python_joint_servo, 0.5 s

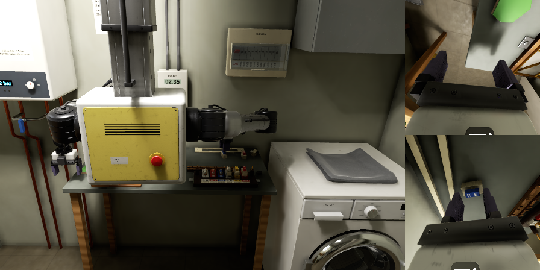R joints 73 50 -89 79 -99 77 -72, 580 -375 57, 0 0 -100, -98 -21 0, 41. L joints 100 -16 133 128 -71 -53 -114, 326 394 55, 0 0 -100, 0 -100 0, 94. Torso joints 410. Base. Camera -829 -147 698, 93 -7 -37, -6 -100 2
right.servo_j([1.272, 0.879, -1.546, 1.379, -1.722, 1.338, -1.264])
right.gripper.move(0.041)
left.servo_j([1.746, -0.288, 2.316, 2.235, -1.244, -0.927, -1.993])
left.gripper.move(0.094)
torso.move(0.410)
base.move(0.000, 0.000, 0.000)

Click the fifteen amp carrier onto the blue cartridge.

right.servo_j([1.251, 0.866, -1.550, 1.360, -1.732, 1.314, -1.257])
